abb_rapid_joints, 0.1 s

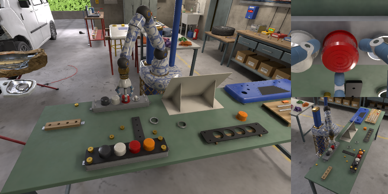R joints 61 27 9 121 -5 31 -108, 304 -313 76, 4 -1 -100, 50 87 1, 65, tips 0 -41 146, 36 20 146, -35 20 147. Torso joints 585. Base. Camera 1221 -364 700, -81 17 -57, 20 98 1
MoveAbsJ [60.9,27.0,9.3,120.5,-5.4,31.1,-108.3], vmax, fine, tool0;
g_MoveTo 65.4;
Set_thumb [0.0,-40.6,146.4];
Set_index [35.6,20.1,146.2];
Set_middle [-35.3,20.3,146.7];
Set_torso [585.1];
Set_base [0.0,0.0,0.0];

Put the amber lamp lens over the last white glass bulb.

MoveAbsJ [61.3,24.5,9.8,120.4,-4.8,33.8,-108.6], vmax, fine, tool0;
g_MoveTo 66.2;
Set_thumb [0.0,-40.8,146.4];
Set_index [36.2,20.3,146.2];
Set_middle [-35.5,20.3,146.6];
Set_base [0.0,-0.1,0.0];
